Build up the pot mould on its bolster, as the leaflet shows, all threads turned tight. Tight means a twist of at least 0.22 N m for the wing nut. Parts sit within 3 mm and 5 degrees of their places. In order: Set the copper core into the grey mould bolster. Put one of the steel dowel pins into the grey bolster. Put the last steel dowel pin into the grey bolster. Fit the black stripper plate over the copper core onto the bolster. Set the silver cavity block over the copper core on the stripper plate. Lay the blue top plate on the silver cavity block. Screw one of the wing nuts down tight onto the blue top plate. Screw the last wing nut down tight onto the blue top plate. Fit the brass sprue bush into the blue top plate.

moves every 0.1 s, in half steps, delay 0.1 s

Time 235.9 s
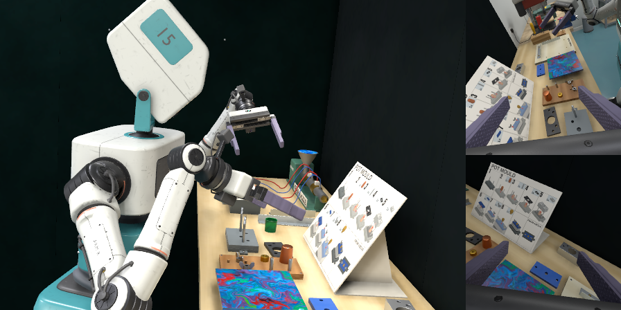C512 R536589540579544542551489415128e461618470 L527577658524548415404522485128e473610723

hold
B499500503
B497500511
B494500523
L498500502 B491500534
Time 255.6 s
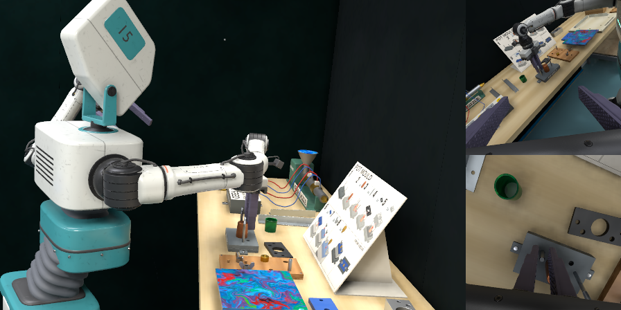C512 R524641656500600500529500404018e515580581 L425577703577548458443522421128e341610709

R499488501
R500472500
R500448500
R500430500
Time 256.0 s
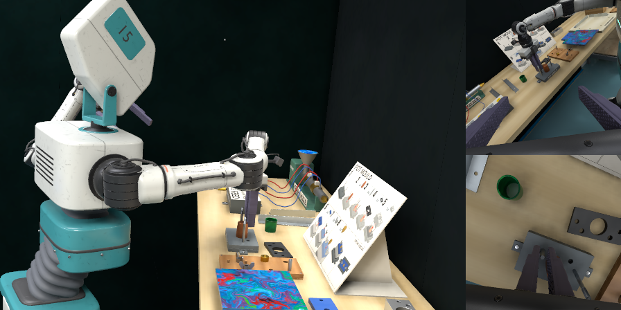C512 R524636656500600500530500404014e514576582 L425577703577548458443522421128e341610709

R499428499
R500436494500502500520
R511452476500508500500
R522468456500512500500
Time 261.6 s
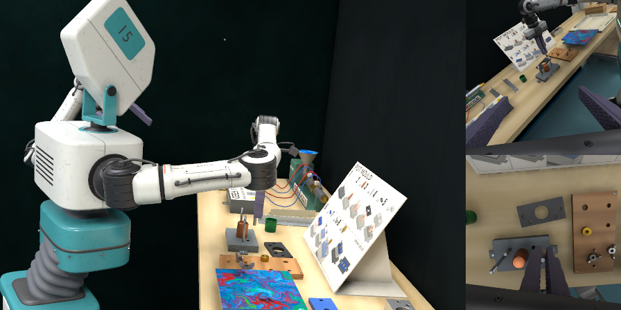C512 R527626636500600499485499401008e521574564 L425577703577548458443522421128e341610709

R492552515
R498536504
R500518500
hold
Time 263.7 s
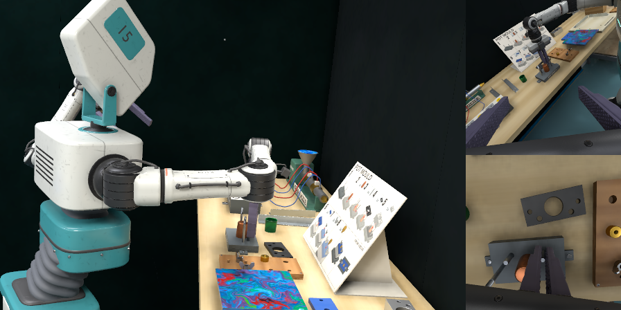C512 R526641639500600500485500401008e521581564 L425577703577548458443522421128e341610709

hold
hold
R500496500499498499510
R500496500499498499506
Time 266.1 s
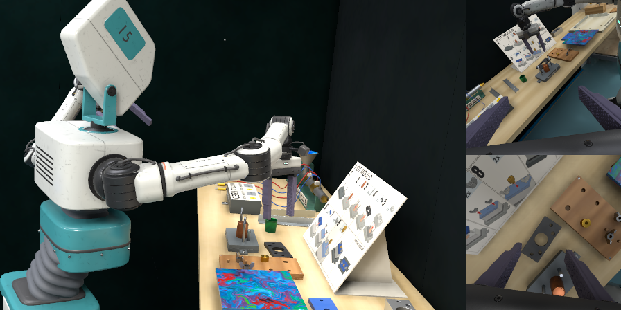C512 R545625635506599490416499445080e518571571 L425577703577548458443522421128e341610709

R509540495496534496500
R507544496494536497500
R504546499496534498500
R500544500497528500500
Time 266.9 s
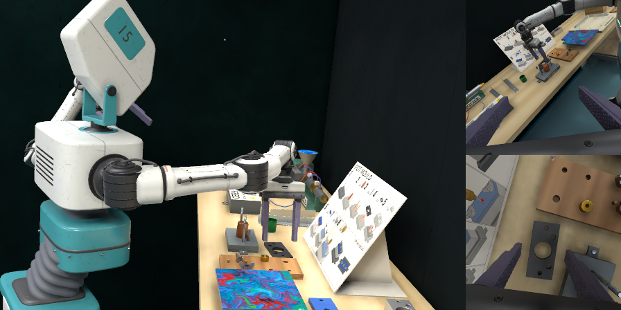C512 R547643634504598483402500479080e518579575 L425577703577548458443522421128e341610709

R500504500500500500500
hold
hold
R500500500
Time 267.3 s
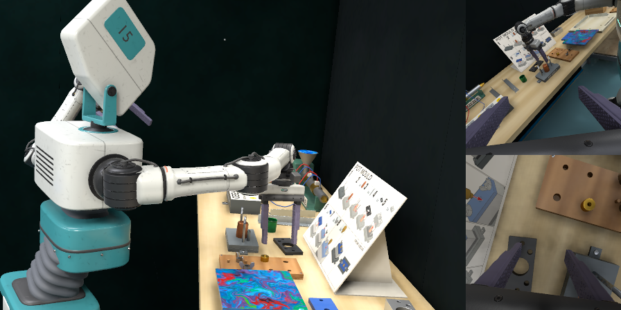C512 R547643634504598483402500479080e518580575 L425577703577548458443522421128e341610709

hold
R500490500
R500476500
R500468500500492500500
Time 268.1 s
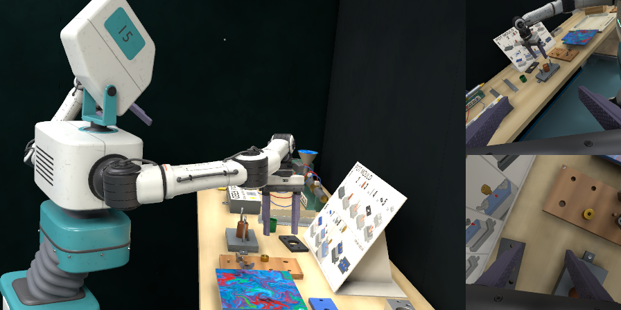C512 R547635634507598483409500459080e517575575 L425577703577548458443522421128e341610709

R507480507497460497540
R508482509497460500540
R510482510497462500524
R509482513497462497500
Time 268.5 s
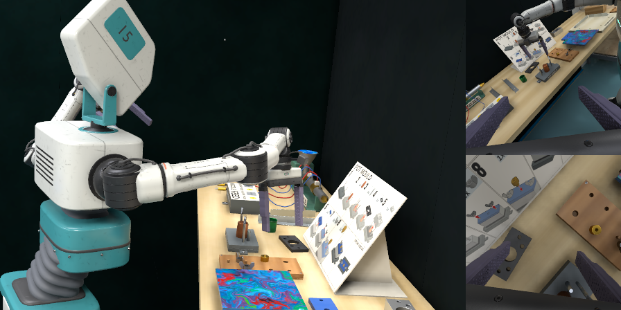C512 R549631636514598484425500434128e517573576 L425577703577548458443522421128e341610709

R511484515499462496500
R512486516499462499500
R515486516499462499500
R513488518499462496500
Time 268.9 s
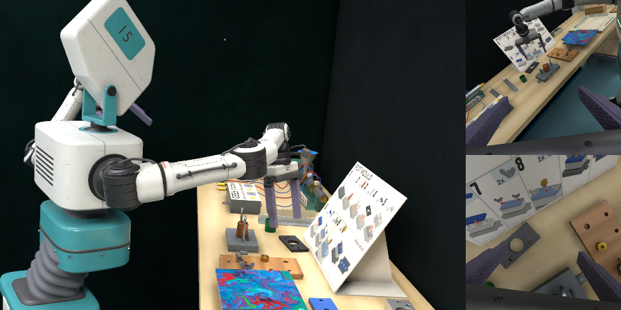C512 R552627640520597488450500413128e516571576 L425577703577548458443522421128e341610709

R512490516499462496500
R511494515499462499500
R511496515499462499500
R509500513500462497500
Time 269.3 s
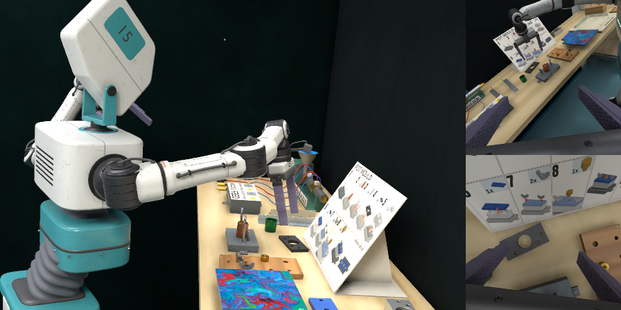C512 R554626643524597493474499403128e516570576 L425577703577548458443522421128e341610709

R508504512500462497500
R507508510500462497500
R504510510500462497500
R502514509502462496500
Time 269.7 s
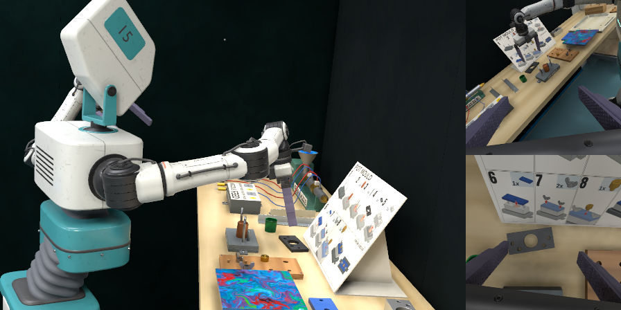C512 R556628645528596502507500400128e518571572 L425577703577548458443522421128e341610709

R503518506502462496500
R503536503501472499500
R501564501500488500500
R500570500e504526496
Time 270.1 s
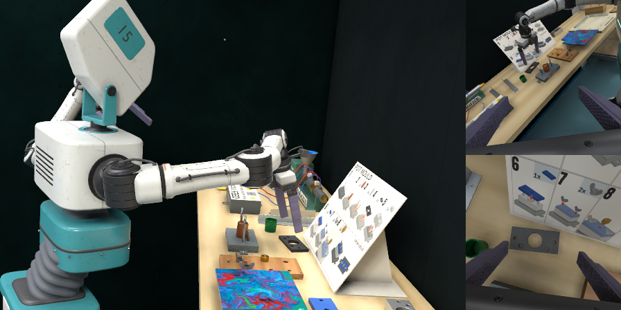C512 R556636646529596507523500403128e520575568 L425577703577548458443522421128e341610709

R499552501500500500500
R500526500
R500510500
R500502500
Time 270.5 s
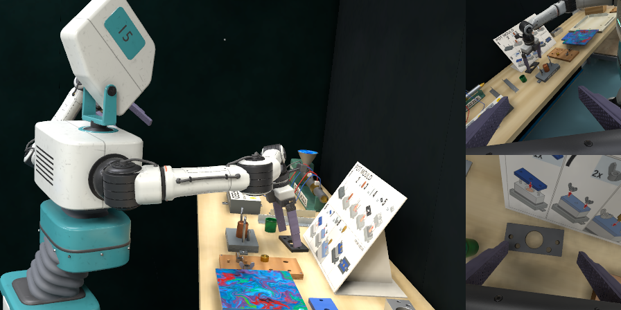C512 R556643646529596507523500403128e520578568 L425577703577548458443522421128e341610709

hold
hold
R505500509
R513500520500498500500
R520500528
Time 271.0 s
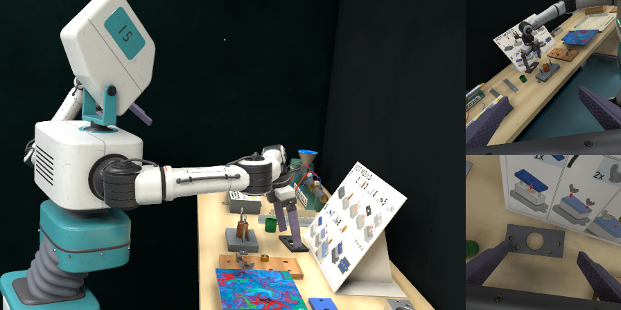C512 R557643648528596507524500403128e519578571 L425577703577548458443522421128e341610709

R523498531500498500500
R516498523500498500500
R507500510
hold
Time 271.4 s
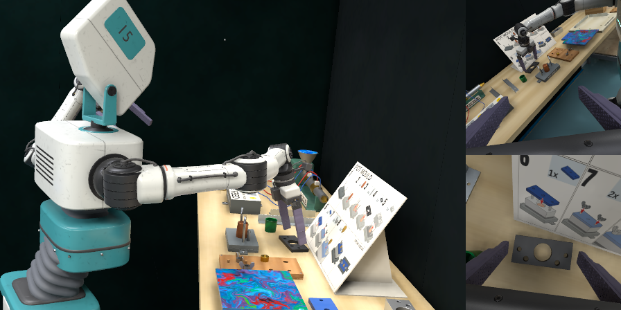C512 R560643653528596507525500403128e517579577 L425577703577548458443522421128e341610709

hold
R501502499
R501512499
R501524499
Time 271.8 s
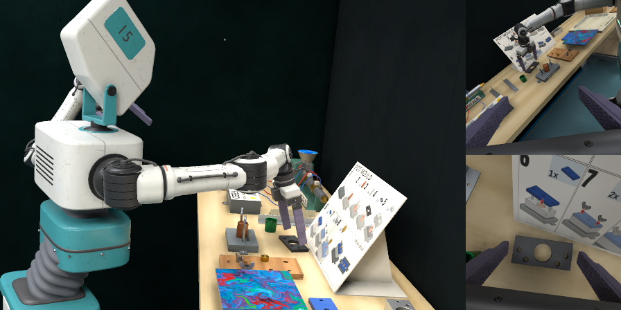C512 R561644652528596507525500403128e517579577 L425577703577548458443522421128e341610709

R500528500
R500526500
R500514500
hold
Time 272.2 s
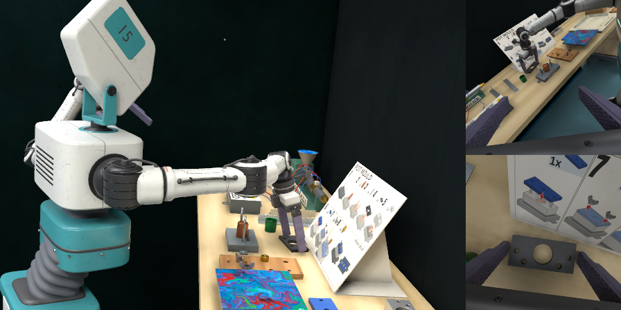C512 R561649652528596507525500403128e517582577 L425577703577548458443522421128e341610709

R500500500
R500500500500500500460
R500500500500500500460
R500500500500500500460
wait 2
R500500500500500500490
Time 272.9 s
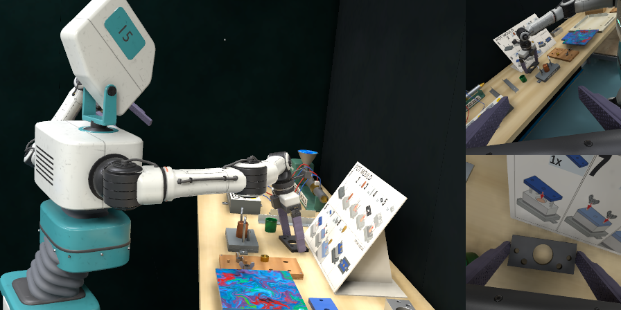C512 R561649652528596507525500403120e517582576 L425577703577548458443522421128e341610709

R500500500500500500490
R500500500500500500490
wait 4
R500484500
R500466500
R501440501
R499420501
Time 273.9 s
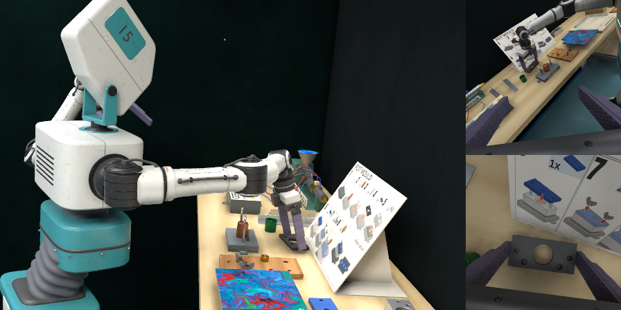C512 R561643652528596507525500403120e517579576 L425577703577548458443522421128e341610709

R499418501501496499500
R499430501501492499500
R497452500500480500500
R494470503500468500500
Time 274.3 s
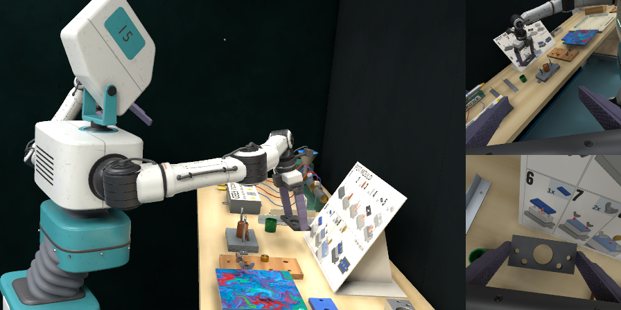C512 R561629653528596509530500405120e517572576 L425577703577548458443522421128e341610709

R490480501500462500500
R487482501500462500500
R484484501500462500500
R483484502500462500500
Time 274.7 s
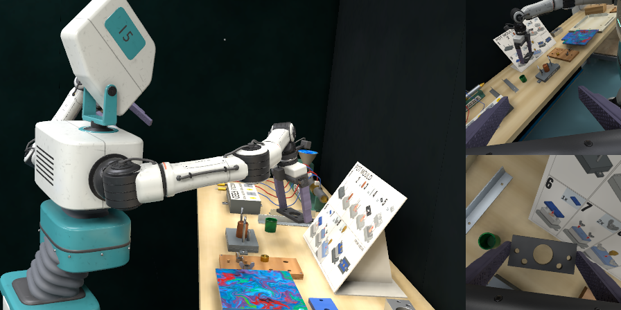C512 R558625653524596516555500417120e518571571 L425577703577548458443522421128e341610709

R483484499500462500500
R480486499500462500500
R480488499500464500500
R479488501500464500500
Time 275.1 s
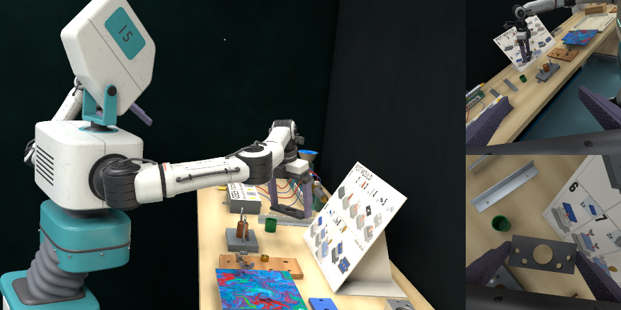C512 R554623653519596523577500436120e520571567 L425577703577548458443522421128e341610709

R477490499500462500500
R477490499500462500500
R475488499500462500500
R475488499500462500500
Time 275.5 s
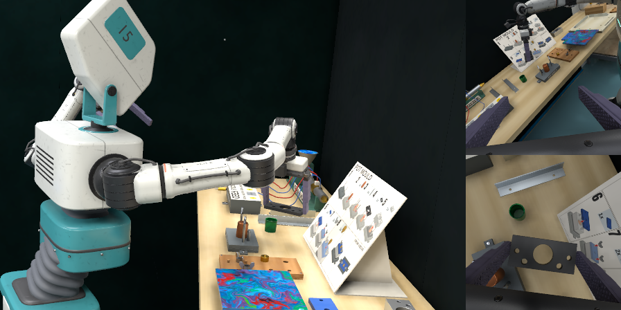C512 R550621653511596527592500461120e520572564 L425577703577548458443522421128e341610709

R476490498500462500500
R476492498500462500500
R475492496500462500500
R473490498500462500500
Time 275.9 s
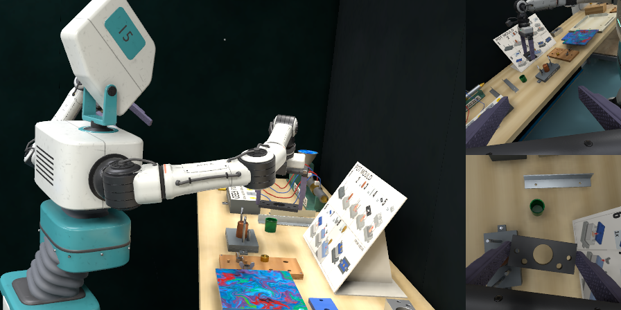C512 R544619653503596529599500489120e521573563 L425577703577548458443522421128e341610709

R473490498501462501500
R473492498500462500500
R475492496500464500500
R473490498500464500500
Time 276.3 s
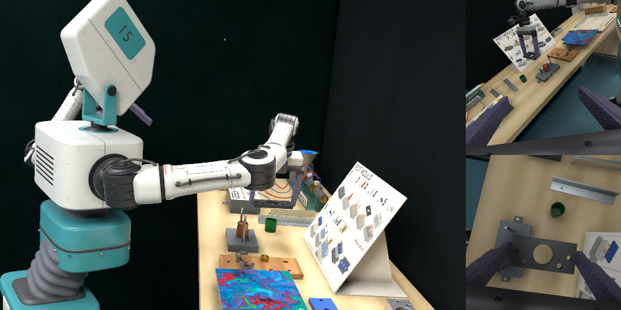C512 R539618652495596529598500519120e521573563 L425577703577548458443522421128e341610709

R473492495500462500500
R475492496500462500500
R476494495500462500500
R475494496500462500500
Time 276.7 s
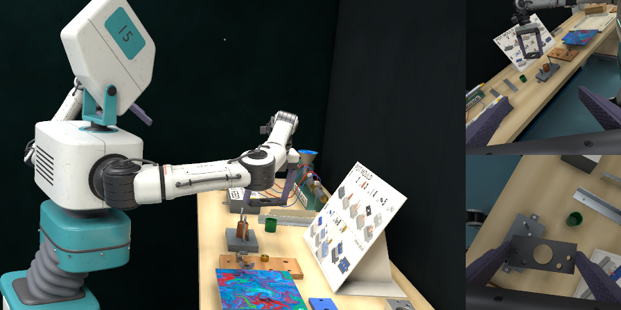C512 R533617651487596526589500546120e520573565 L425577703577548458443522421128e341610709

R476494495500462500500
R476494495500462500500
R476496495500462500500
R479496495500462500500
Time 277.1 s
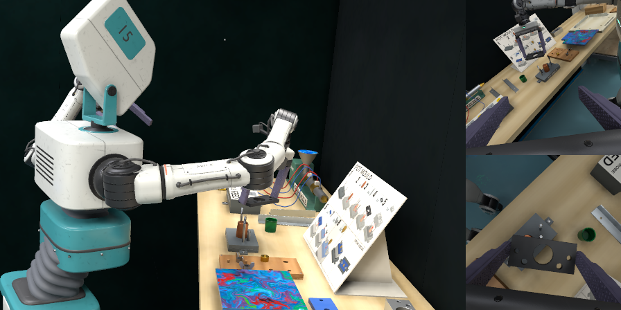C512 R528616650480596521572500570120e520574568 L425577703577548458443522421128e341610709

R479498495500462500500
R479498495500462500500
R480498494500462500500
R482500495500464500500
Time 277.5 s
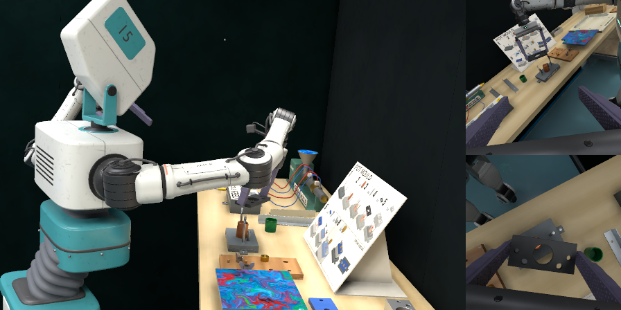C512 R523616649474596513545500589120e518574571 L425577703577548458443522421128e341610709

R485502495500464500500
R485504495500462500500
R485506495500462500500
R487508495500462500500e492490518
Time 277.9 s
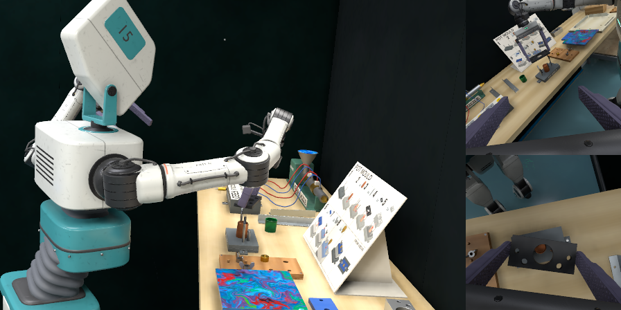C512 R520617648471596507521500598120e517574575 L425577703577548458443522421128e341610709

R492508497500464500500e491484519
R496510496500468500500e492490515
R497516497500478500500
R499516499500490500500
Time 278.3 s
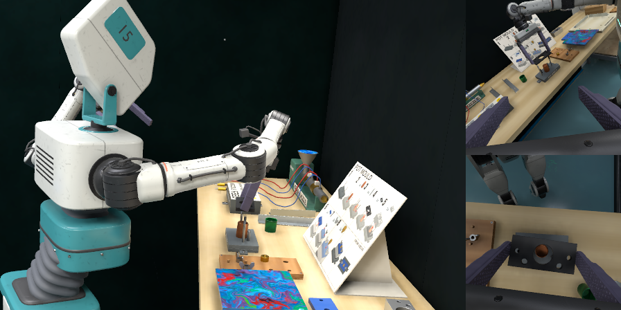C512 R518620647471596499496500600120e516573578 L425577703577548458443522421128e341610709

R500510500500496500500
hold
hold
hold
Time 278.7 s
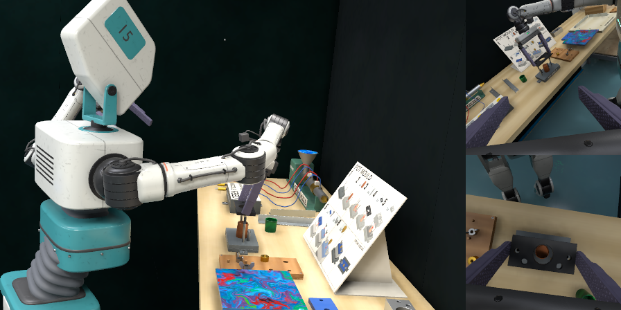C512 R518622647471596498493500600120e516573578 L425577703577548458443522421128e341610709

R499504499
R499512499
R500522500
R500528500
R500526500
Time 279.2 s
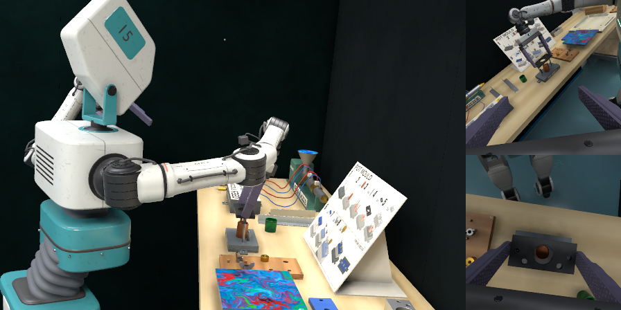C512 R518627647471596498493500600120e516576578 L425577703577548458443522421128e341610709

R500520500
R499510499
hold
hold
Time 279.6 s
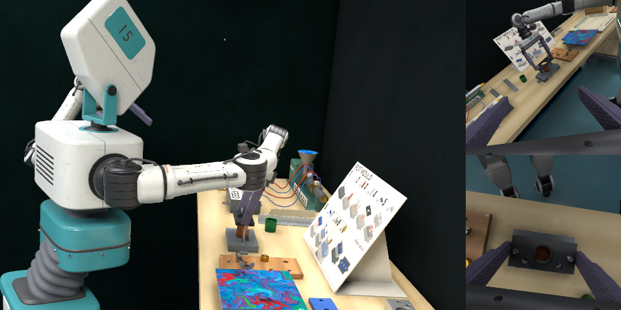C512 R518630647471596498493500600120e517578577 L425577703577548458443522421128e341610709

hold
R500504500
R500512500
R500526500
R500536500
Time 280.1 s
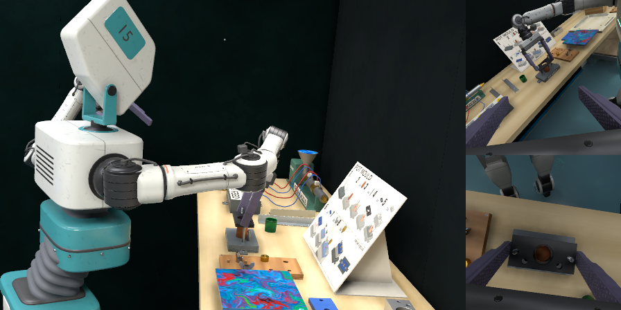C512 R518632647471596498493500600120e517579577 L425577703577548458443522421128e341610709

R501542499
R501542499
R500532500
R500520500
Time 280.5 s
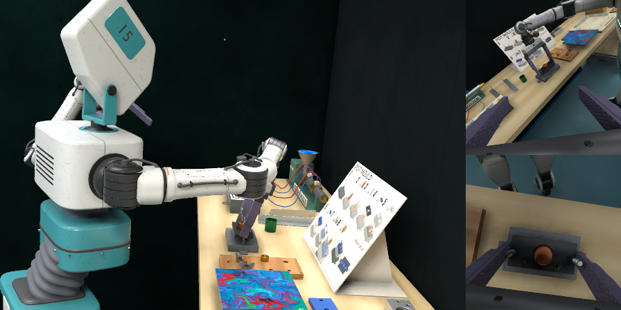C512 R518642647471596498493500600120e517584576 L425577703577548458443522421128e341610709

R500510500
hold
hold
R500502500501500499510
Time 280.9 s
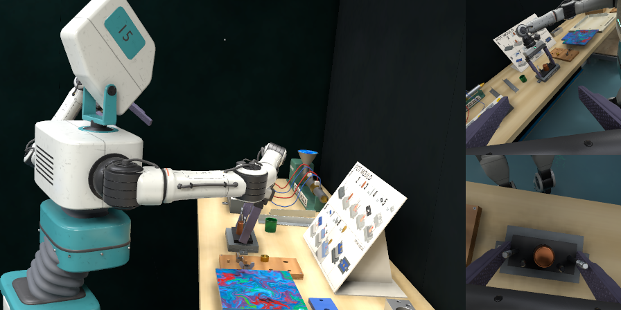C512 R518644647471596498493500600120e517585576 L425577703577548458443522421128e341610709

hold
R500502500500500500500
hold
hold
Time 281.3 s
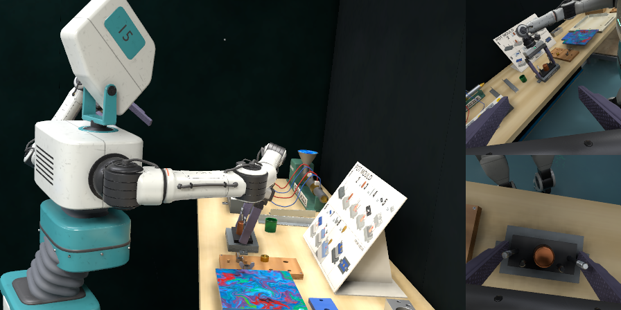C512 R518644647471596498493500600128e517585576 L425577703577548458443522421128e341610709

hold
R500492500
R500478500
R500456500
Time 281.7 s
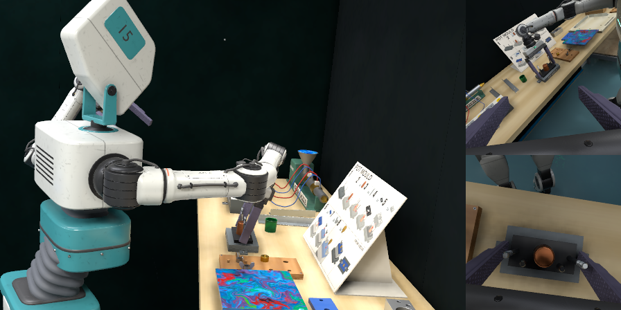C512 R518642647471596498493500600128e518584576 L425577703577548458443522421128e341610709

R500434500
R503418497500500497500
R510412488500502492500
R525416471500502489500
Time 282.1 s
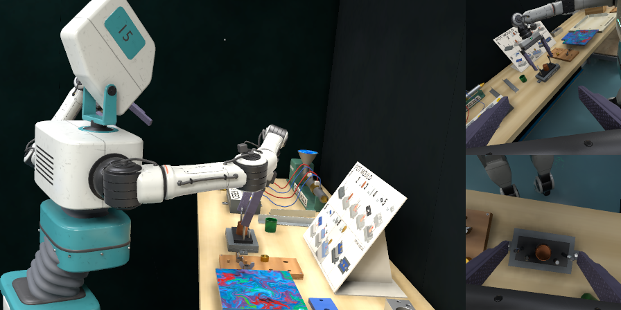C512 R519625646474597499493500600128e517575576 L425577703577548458443522421128e341610709

R542428451501500486500e505438452
R554448434501500486500
R561464425501502486500e510462428
R565478420501502486500e509470427
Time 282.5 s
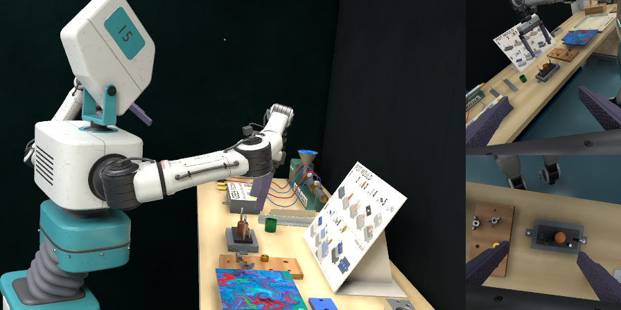C512 R530613633484599500494499600128e519565563 L425577703577548458443522421128e341610709

R567484419499500487500e506480429
R565488418500500489500
R565490418500502489500
R566490418499502487500
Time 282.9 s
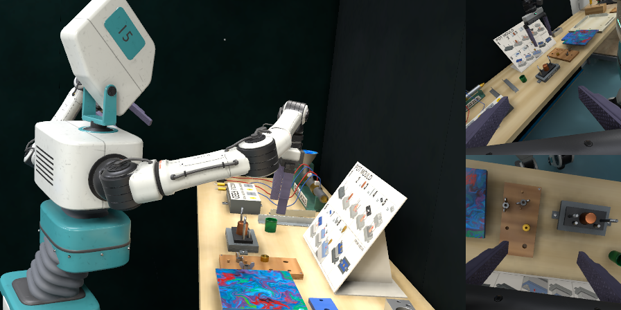C512 R544610615494600501495499600128e520562547 L425577703577548458443522421128e341610709

R566490418499502487500
R567490419499502487500
R567490419499500487500
R566490418499500487500
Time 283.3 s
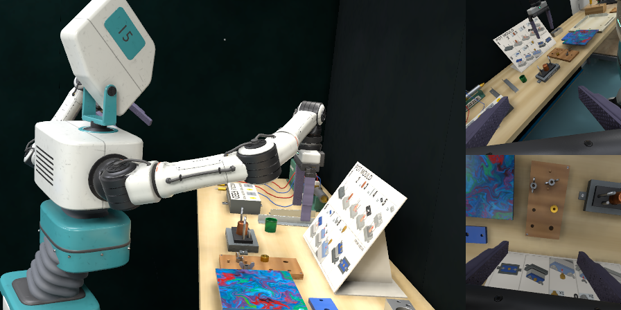C512 R559608597503600501495499600128e520563535 L425577703577548458443522421128e341610709

R566490418501502486500
R566490418501502486500
R567488419499502487500e489498461
R567488419499502487500e489494467
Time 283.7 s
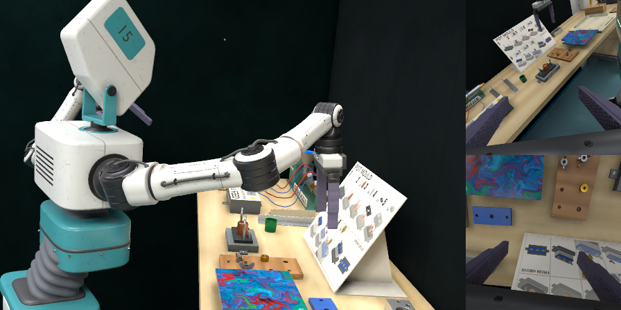C512 R573605579513599501496499600128e518564525 L425577703577548458443522421128e341610709

R566488418499502487500
R567490416501502486500
R567490419501500486500
R567488419499500487500
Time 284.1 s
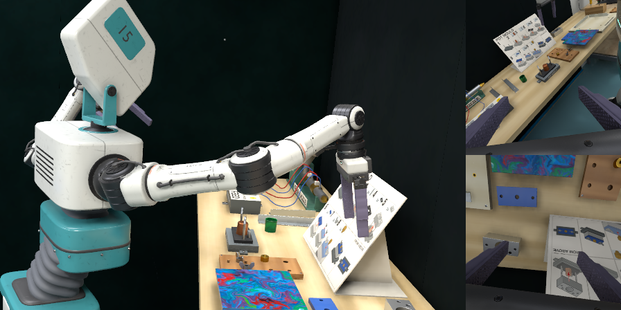C512 R588603561522597502497499600128e516564519 L425577703577548458443522421128e341610709

R565490418499502487500
R567498419499502484500
R565510420498502483500
R561530427499502482500
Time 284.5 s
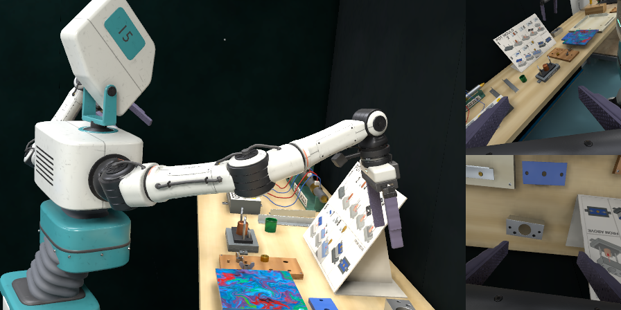C512 R602603543532595501498500600128e515565517 L425577703577548458443522421128e341610709

R552556438499502482500
R540576455499502482500
R524590475499502484500
R510592490500502489500
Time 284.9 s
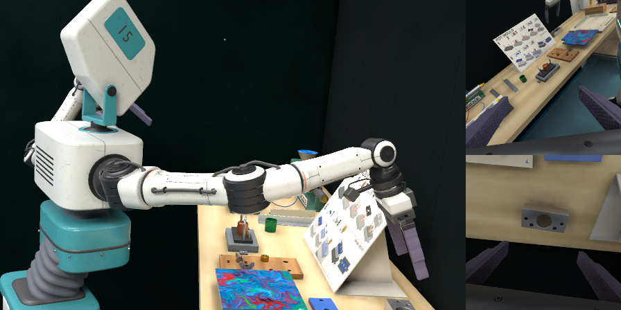C512 R611618533543590500499500600128e513574508 L425577703577548458443522421128e341610709

R503586497
R500570500
R500550500
R499528501
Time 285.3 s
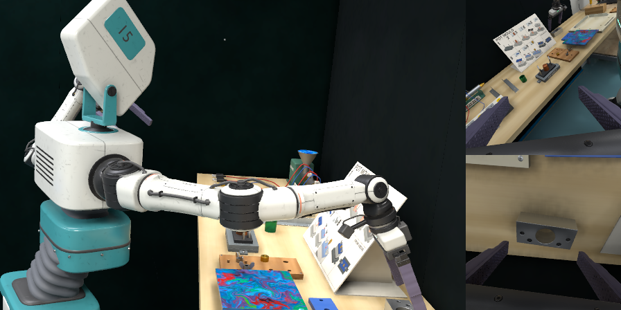C512 R611634532546589500500500600128e511579504 L425577703577548458443522421128e341610709

hold
R500500500
hold
hold
R500512500
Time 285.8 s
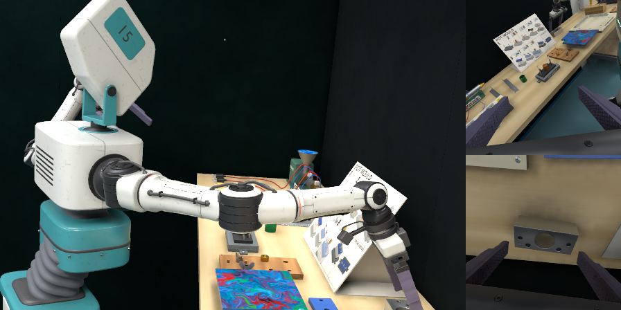C512 R611635532546589500500500600128e511580504 L425577703577548458443522421128e341610709

R500526500
R500540500
R500544500
R500538500
